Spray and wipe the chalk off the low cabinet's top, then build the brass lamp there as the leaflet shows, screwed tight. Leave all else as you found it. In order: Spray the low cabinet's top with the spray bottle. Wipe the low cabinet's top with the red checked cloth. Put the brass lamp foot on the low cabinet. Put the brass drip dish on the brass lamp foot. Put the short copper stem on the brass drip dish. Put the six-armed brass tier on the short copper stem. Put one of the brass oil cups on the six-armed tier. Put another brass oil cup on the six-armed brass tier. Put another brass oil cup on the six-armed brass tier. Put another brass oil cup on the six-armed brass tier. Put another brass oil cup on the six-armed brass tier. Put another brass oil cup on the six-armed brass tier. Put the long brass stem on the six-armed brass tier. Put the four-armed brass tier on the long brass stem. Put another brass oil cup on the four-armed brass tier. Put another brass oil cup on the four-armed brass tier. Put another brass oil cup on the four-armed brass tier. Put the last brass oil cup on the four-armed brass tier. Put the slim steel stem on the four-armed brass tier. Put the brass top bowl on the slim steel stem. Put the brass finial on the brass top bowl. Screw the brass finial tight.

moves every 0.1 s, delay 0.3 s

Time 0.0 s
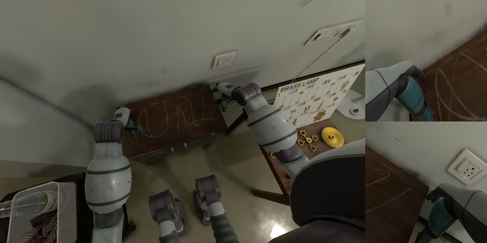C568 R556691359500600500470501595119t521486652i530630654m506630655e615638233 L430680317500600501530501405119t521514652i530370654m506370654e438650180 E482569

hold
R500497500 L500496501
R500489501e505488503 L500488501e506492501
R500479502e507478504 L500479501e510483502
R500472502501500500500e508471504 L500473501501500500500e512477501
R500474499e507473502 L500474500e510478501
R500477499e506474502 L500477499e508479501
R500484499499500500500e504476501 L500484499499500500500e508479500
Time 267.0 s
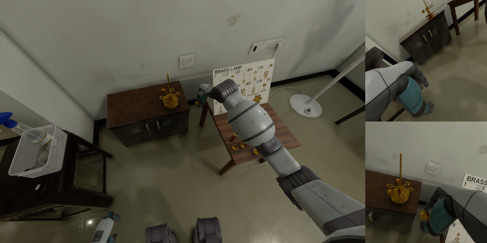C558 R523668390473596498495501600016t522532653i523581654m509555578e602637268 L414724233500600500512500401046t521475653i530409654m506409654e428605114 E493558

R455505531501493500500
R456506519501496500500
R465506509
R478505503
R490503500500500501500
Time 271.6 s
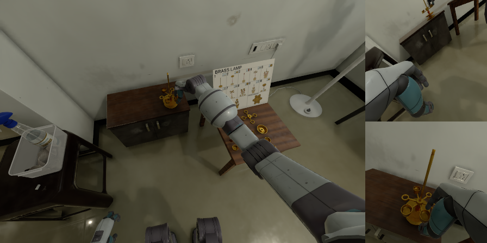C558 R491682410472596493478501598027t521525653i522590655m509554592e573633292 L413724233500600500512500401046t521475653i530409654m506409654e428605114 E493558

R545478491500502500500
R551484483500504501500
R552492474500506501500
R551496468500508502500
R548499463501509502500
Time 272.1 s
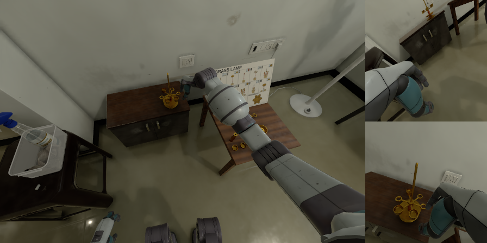C558 R503670408472596494480500598028t521525653i522591655m509554592e583632290 L413724233500600500512500401046t521475653i530409654m506409654e428605114 E493558

R548499462501509502500
R547500462501509501500
R548500463500509501500e538499453
R547501462500509501500e536497452
R547500462500510501500e533495451
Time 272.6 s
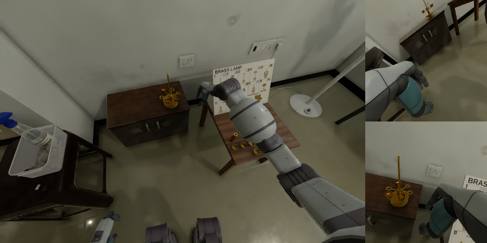C558 R528668391469595500494498600028t521525653i522591655m509554592e603636269 L413724233500600500512500401046t521475653i530409654m506409654e428605114 E493558

R546502462500510500500
R546502462500510499500
R546504462499510498500
R545505461499510497500
R545507461498510496500
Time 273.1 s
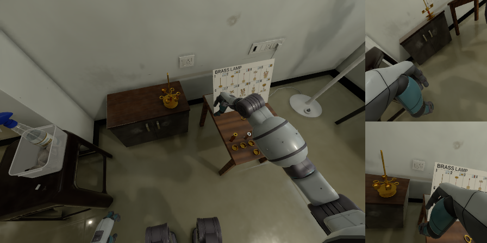C558 R551668373468595507510496599028t521525653i522591655m509554592e619635245 L413724233500600500512500401046t521475653i530409654m506409654e428605114 E493558

R544508461497510495500
R543509461496511493500
R542510461496511492500
R540512460495511491500e508490463
R540514460494511490500e507489466
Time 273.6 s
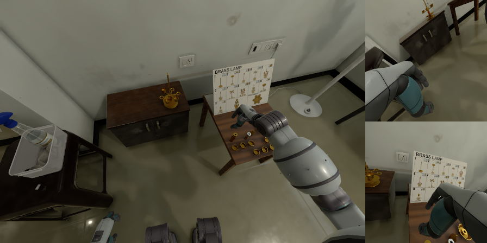C558 R574670353475596510527497596028t521525653i522591655m509554592e629630221 L413724233500600500512500401046t521475653i530409654m506409654e428605114 E493558

R540515460494511490500
R540516461494511490500
R540519462494510491500
R537522465495508493500
R530521473497505495500e502489475
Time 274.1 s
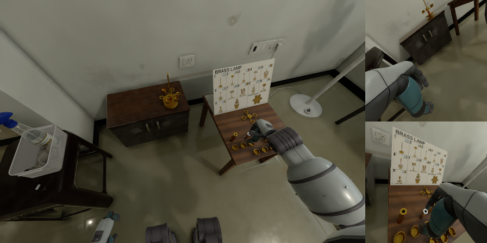C558 R594676333491599505544499590028t521525653i522591655m509554592e633625201 L413724233500600500512500401046t521475653i530409654m506409654e428605114 E493558

R521518481e502491482
R511511491
hold
hold
hold
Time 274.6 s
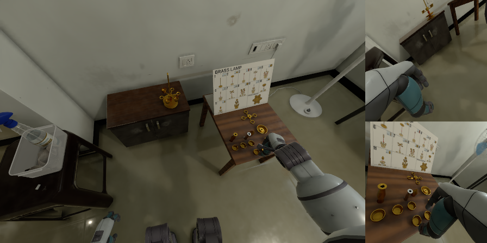C558 R609685319500600500553500585028t521525653i522591655m509554592e633620188 L413724233500600500512500401046t521475653i530409654m506409654e428605114 E493558

R498508501
R497517502
R496525502
R496525502
R497522501
R499516500
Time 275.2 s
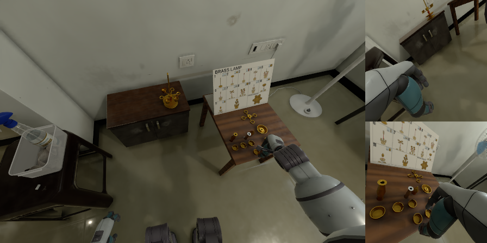C558 R609689319500600500552500585028t521525653i522591655m509554592e632621187 L413724233500600500512500401046t521475653i530409654m506409654e428605114 E493558

R500509500
hold
hold
Rt500502500i500498500
Rt500505500i500495500
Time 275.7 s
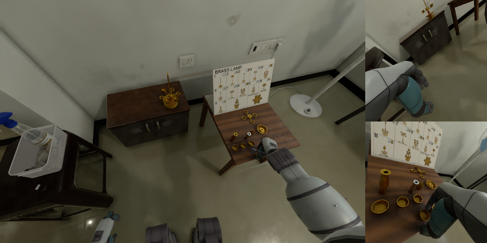C558 R608698320500600500553500585028t521525653i522591655m509554592e627625187 L413724233500600500512500401046t521475653i530409654m506409654e428605114 E493558

Rt500509500i501492500
Rt500511500i501490500
Rt500501500i500498500
Rt500504499i500495499m500500498
Rt501508498i502491498m500499496
Rt501510498i502490498
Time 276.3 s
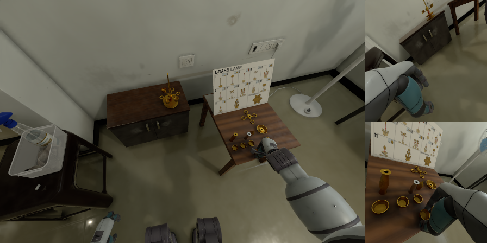C558 R608698320500600500553500585015t521533653i523584655m509554592e627625187 L413724233500600500512500401046t521475653i530409654m506409654e428605114 E493558

Rt501511498i502490498m500500496
Ri501490498m500500496
Rm500500496
Rt501510498i501489498m500500496
Rt501507498i501493498m500500496
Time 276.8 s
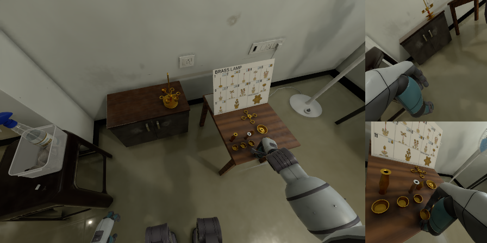C558 R608698320500600500553500585014t521534653i524582655m509554588e627625187 L413724233500600500512500401046t521475653i530409654m506409654e428605114 E493558

Rt500504499i500496499m500500496
Rm500501498
Rt501505499
Rm500501501
hold
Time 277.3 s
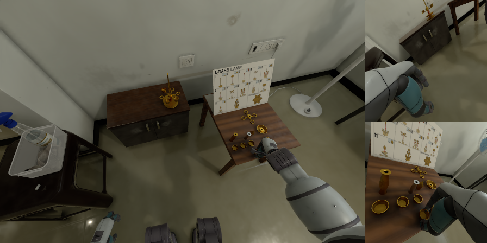C558 R608698320500600500553500585013t521534653i523581655m509554581e627625187 L413724233500600500512500401046t521475653i530409654m506409654e428605114 E493558

hold
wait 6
R500490500e506495502
R500478501e510492503
R496463505i501495499e513491506
R490457509500499500500
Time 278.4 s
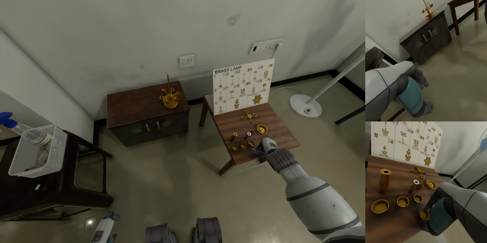C558 R608698320500600500553500585014t522534653i523581655m509555582e627625187 L413724233500600500512500401046t521475653i530409654m506409654e428605114 E493558

R479460521500496500500t501506499i501494499
R469469532499494500500t501507499i501493499m500500499
R463477539499493500500t501508498i501492498m500500498
R462479541500493500500t501509498i501491498e496515553
R461480540500493501500t501510497i501490497m500501498
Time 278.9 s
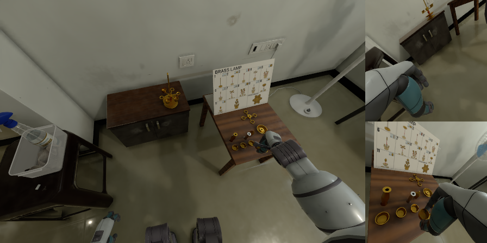C558 R604682324500600501551499586014t522534653i523582655m509555582e632623192 L413724233500600500512500401046t521475653i530409654m506409654e428605114 E493558

R461480540500493501500t501509498i501491498
R461481540500493501500t501508498i501493498
R460482541500493500500t501506499i501494499
R460484541500493500500t501508498i501493498
R459485541500492500500t501506499
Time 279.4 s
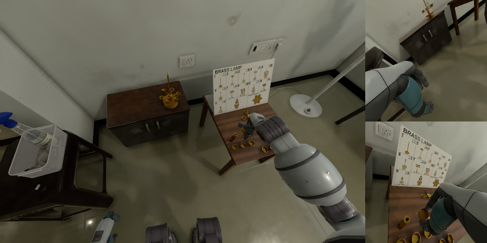C558 R585671344500600500540500592013t522535653i523581655m509556579e629630218 L413724233500600500512500401046t521475653i530409654m506409654e428605114 E493558

R460488541501492500500t500508498i501492498e478505549
R459490541501491501500i501491498
R459493541501491501500t501510498
R459494542500491501500t501511498i501490498
R458496542500491500500
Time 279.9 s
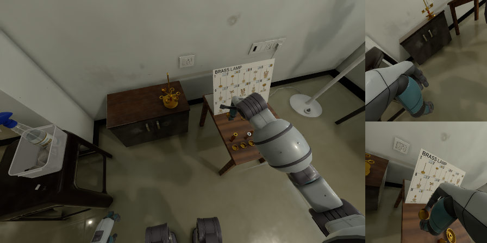C558 R565664364501600499528500596014t522535653i523581654m509556579e618636244 L413724233500600500512500401046t521475653i530409654m506409654e428605114 E493558

R458498542501491501500t501510498
R458502541501491501500
R459503541501490501500
R458505542501490500500e471492538
R458506542501490500500
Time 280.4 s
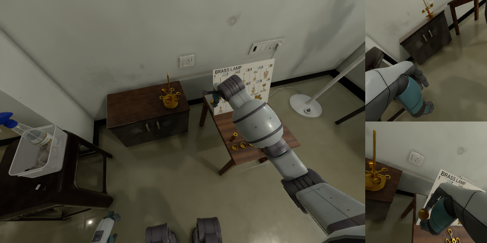C558 R545662385500600499513501599013t521535653i523581655m509556579e604637267 L413724233500600500512500401046t521475653i530409654m506409654e428606114 E493558

R459507541501490501500
R458507540501490501500
R457507539501491501500
R454508536501491501500
R451510529501493501500
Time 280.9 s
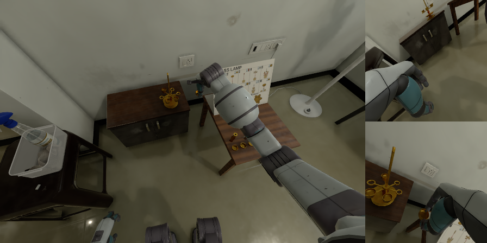C558 R524664406500600499496501600013t521535653i523581655m509556579e588632287 L413724233500600500512500401046t521475653i530409654m506409654e428606114 E493558

R450510522501495501500
R458509513
R470507506501499500500
R484505501
Rt501506499i501492498
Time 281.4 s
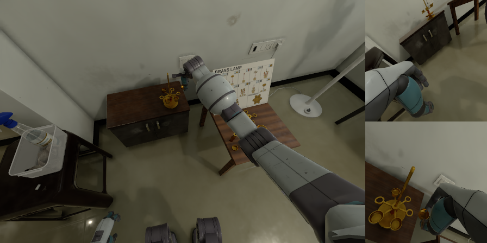C558 R501668423500600499482501598013t521535653i523581655m509556579e568626302 L413724233500600500512500401046t521475653i530409654m506409654e428605114 E493558

Rt501503499i501495499
Rm500499501
Rm500499502
hold
hold
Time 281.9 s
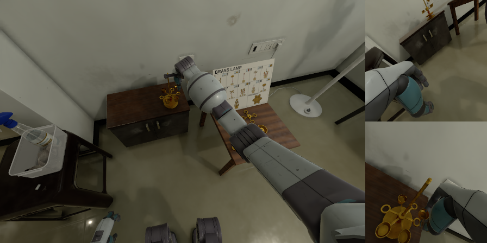C558 R493670424500600500481500598014t522535653i523581655m509556579e562625304 L413724233500600500512500401046t521475653i530409654m506409654e428605114 E493558

R503510500501500502500
R505520500501500504500e507505494
R506529499t500505499m500500501
R504527500500500502500
R501522500
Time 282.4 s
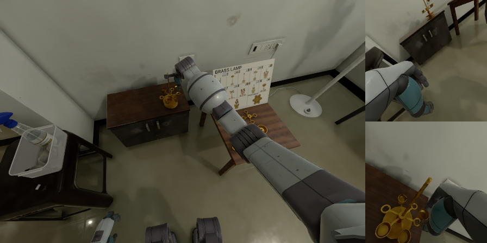C558 R493670425499600500481500598014t522534653i523581655m509555581e562625303 L414724233500600500512500401046t521475653i530409654m506409654e428605114 E493558

R500515500
R499507500t501505499
hold
R500500500
hold
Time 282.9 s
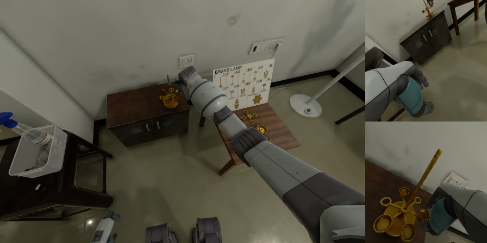C558 R495682424496600500481499598014t522534653i523581655m509555582e562628301 L413724233500600500512500401046t521475653i530409654m506409654e428605114 E493558

hold
Rt500502500i500498500
Rt499500500i500499500
Rt500499500i500501500
hold
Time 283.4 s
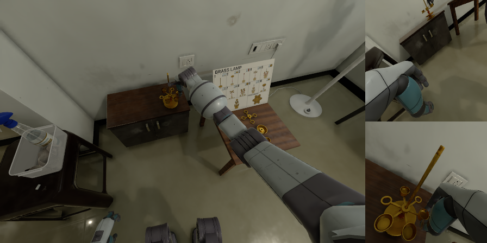C558 R495683424496600500481499598014t522534653i523581655m509555582e562628301 L413724233500600500512500401046t521475653i530409654m506409654e428605114 E493558

Rt501499500i500501500
Ri500502500
Rt500495500i499505500
Rt500492500i499508500m500499505
Rt500494500m500500507
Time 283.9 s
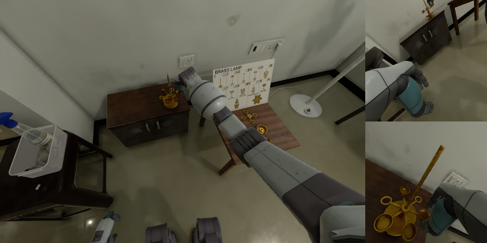C558 R495683424496600500481499598016t522533653i523583655m509555582e562628301 L413724233500600500512500401046t521475653i530409654m506409654e428605114 E493558

Rm500500508
Rt500499500m499500506
hold
R500494500m500500502
R501483500
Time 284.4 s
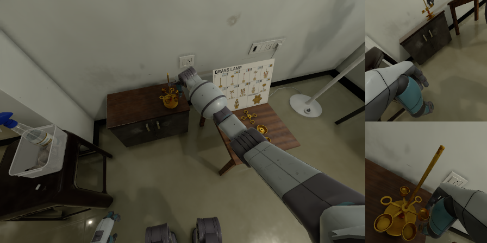C558 R495683424496600500481499598027t522526653i522591655m509555589e562628301 L413724233500600500512500401046t521475653i530409654m506409654e428605114 E493558

R510474499m500500501
R525471498
R540476491500501500500t500499500
R548482481500502500500
R549491469499504501500e546512472
